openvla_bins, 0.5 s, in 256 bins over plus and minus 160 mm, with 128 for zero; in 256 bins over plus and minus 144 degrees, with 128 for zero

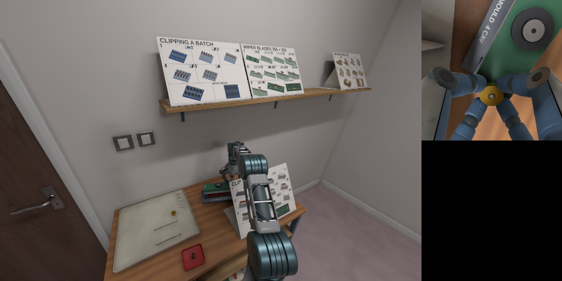R 139 281 944, 0 90 44, 14 -44 89, 25, tips 0 -22 157, 22 0 157, 0 22 157, -22 0 157. Base. Camera 1588, 0 -89 -45

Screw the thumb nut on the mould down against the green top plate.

128 128 128 128 179 153 15 128 129 127 126 128 127 128 127 127 130 128 127 128 128 128
